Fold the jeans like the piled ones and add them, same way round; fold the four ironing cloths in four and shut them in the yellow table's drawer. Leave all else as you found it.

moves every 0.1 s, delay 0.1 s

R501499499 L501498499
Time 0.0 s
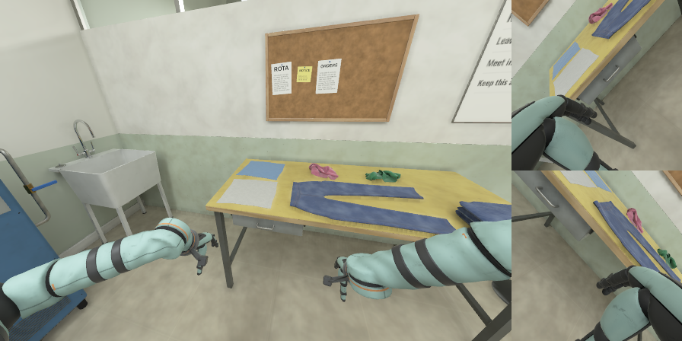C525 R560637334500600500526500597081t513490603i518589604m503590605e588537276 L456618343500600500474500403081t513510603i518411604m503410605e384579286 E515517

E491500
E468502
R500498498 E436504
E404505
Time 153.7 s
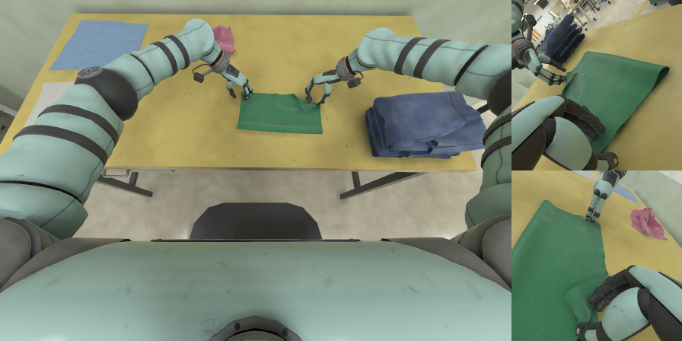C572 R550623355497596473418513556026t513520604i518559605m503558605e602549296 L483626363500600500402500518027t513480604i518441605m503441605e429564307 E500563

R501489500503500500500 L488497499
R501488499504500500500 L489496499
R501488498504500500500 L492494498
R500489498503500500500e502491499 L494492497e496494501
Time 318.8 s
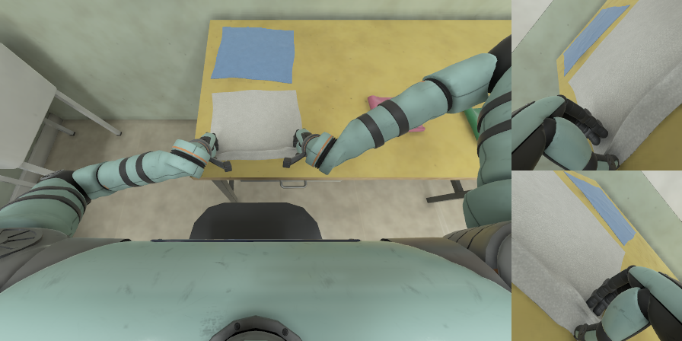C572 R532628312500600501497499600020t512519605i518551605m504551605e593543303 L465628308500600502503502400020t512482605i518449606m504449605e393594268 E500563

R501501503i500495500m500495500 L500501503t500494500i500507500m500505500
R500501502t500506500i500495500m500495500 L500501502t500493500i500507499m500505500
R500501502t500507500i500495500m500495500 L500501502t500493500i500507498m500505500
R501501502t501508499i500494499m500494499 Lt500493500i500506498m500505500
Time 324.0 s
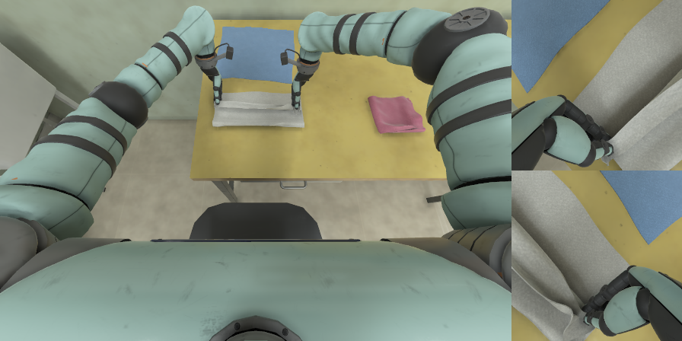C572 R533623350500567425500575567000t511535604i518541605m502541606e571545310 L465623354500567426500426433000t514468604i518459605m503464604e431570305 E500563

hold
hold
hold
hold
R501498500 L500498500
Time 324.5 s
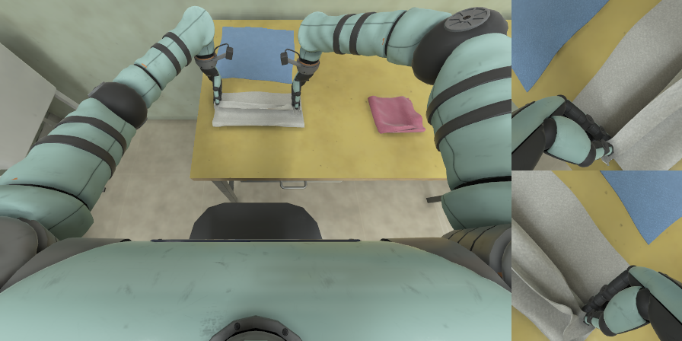C572 R533623350500567426500574567000t511535604i518541605m502541606e571545310 L465623354500567426500426433000t514468604i518459605m503464604e431570305 E500563

R501498501 L500498501
R500499501 L500498501
R500499501 L499498501
R500498501
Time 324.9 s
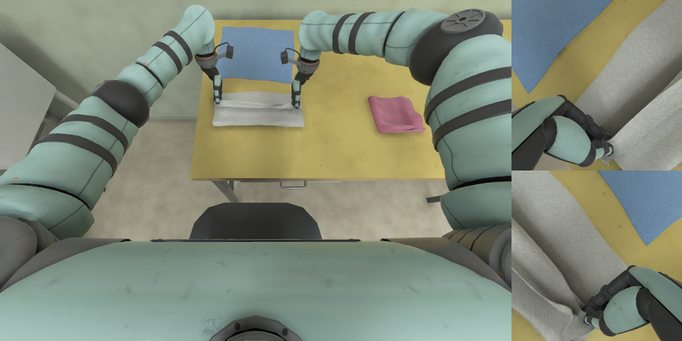C572 R533623351500567425500575567000t511535604i518541605m502541606e571545310 L465623355500567426500426433000t514468604i518459605m503464604e432569305 E500563

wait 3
L500498498
hold
R501498497
hold
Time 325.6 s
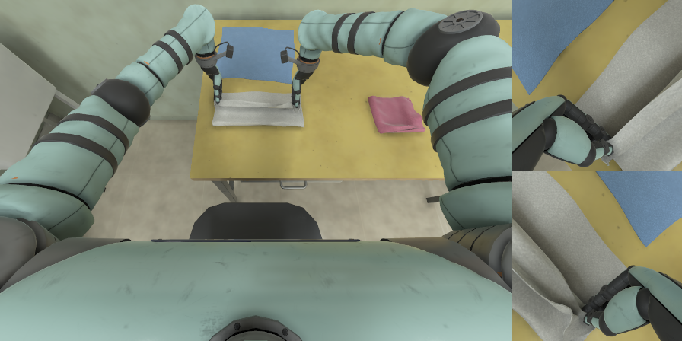C572 R533623351500567426500574567000t511535604i518541605m502541606e570546310 L465623356500567426500426433000t514468604i518459605m503464604e433569305 E500563

hold
hold
R498499497507500500500t505526486i497481490m502490494 L500498496506500500500t503470485i496520489m501505496
R496499495514500500500t503507496i499500499m501506499 L501499494513500500500t500490495i499500499m500490501
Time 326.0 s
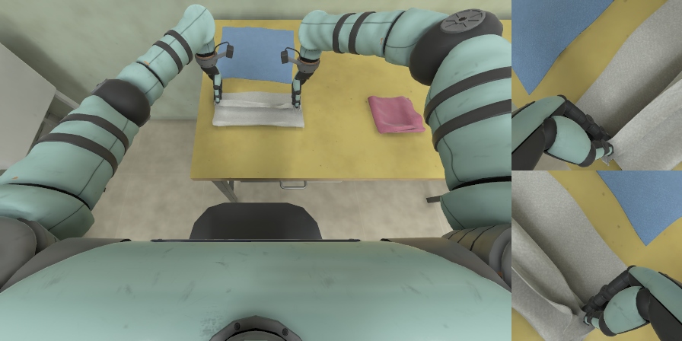C572 R533623351500568427500573568000t511535604i518541605m502541606e571545310 L465623355500568427500427432000t514468604i518459605m503464604e433569305 E500563

R496498495516500500500t502482501i500523502m500523500 L501498492516500500500t499514500i500479501m499472502
R497498495516500500500t502473501i500528501m501525500 L502498493516500500500t499525501i500474501m499466503
R497498496516500500500t503468501i499525499m501521499e507484498 L502499495516499499500t499529500i499476499m501473500
R497499497516500500500t500482500i499515498m501513499 L502499495516499499500t500517500i499484499m501487499
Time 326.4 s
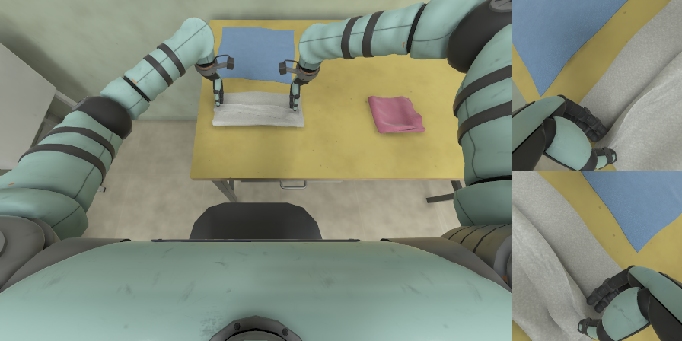C572 R532623350500584445500555584030t513519605i518562607m503561606e578538309 L466623354499584445500445416031t513482605i518440606m502437607e420575301 E500563

R497499497516500500500t500494500i500506499 L501499495515500500500t500506499
R498499497516500500500 L501499496515500500500i500497500
R498499497516500500500 L502499496516500500500t500499500e489514487
R498499496516500500500 L502500495516500500500
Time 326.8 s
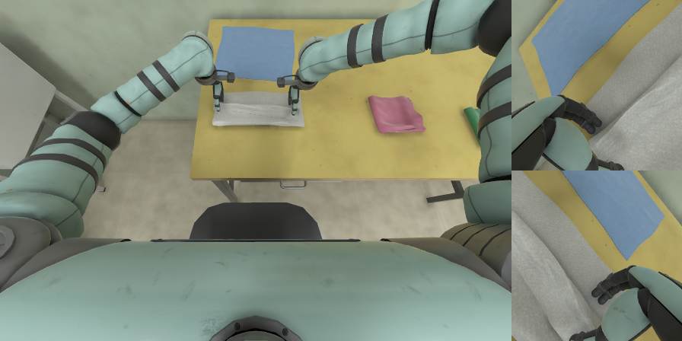C572 R530624350500595467500533595051t513508605i518571605m504571605e581531307 L466624353500595467500467405051t513493604i518429605m503429605e412579295 E500563

R498499497516500500500 L501500496516500500500
R498499497516500500500 L501499496516500500500
R498499497516500500500 L501499496515500500500
R497499497516500500500 L501499495515500500500
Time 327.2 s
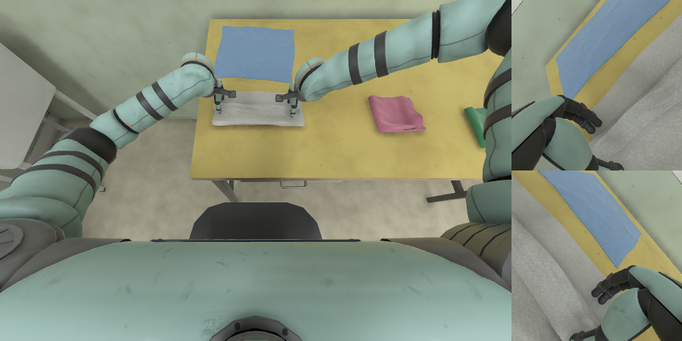C572 R529624349500600491500509600050t513508605i518571605m504571605e583531307 L467624352500600492500492400050t513492604i518429605m503429605e407585289 E500563

R497499497516500500500 L502499495516500500500
R498498497517500500500 L502499496516500500500
R498498496517500500500e499515501 L501499495516500500500
R498499496515500500500e498515501 L501499495515500499500
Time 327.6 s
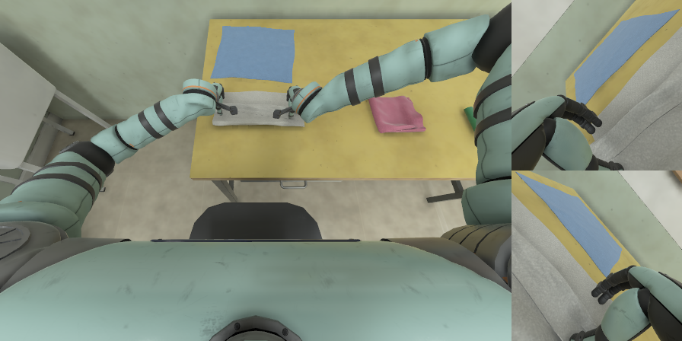C572 R528624349500599517500483599050t513508605i518571605m504571605e585537306 L468624352500599516500516401050t513492604i518429605m503429605e404589283 E500563

R498499497509500500500 L501499497509500499500
L500500498503500500500
L500499499
hold
